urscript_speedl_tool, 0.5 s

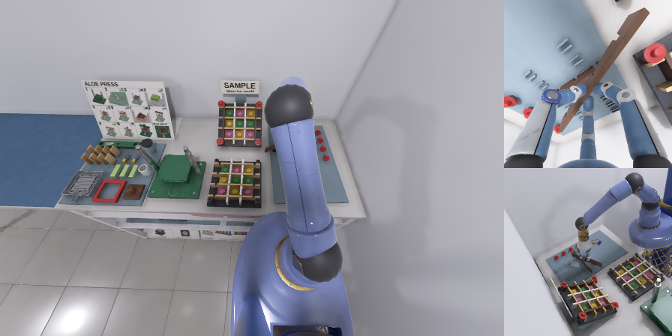R 166 626 573, -3 100 10, -44 -10 89, 11, tips 0 -10 147, 12 8 147, -12 8 147. Base. Head 1 57. Camera 734, 0 84 54, 100 0 0

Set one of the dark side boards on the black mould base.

speedl(in_tool([0.142, -0.056, -0.005, 0.02, 0.06, -0.68]), a=5)
rq_move(255)
set_thumb([0.000, 0.000, 0.000])
set_index([0.000, 0.000, 0.000])
set_middle([0.000, 0.000, 0.000])
set_base([0.000, 0.000, 0.000])
set_head([0.00, 0.00])
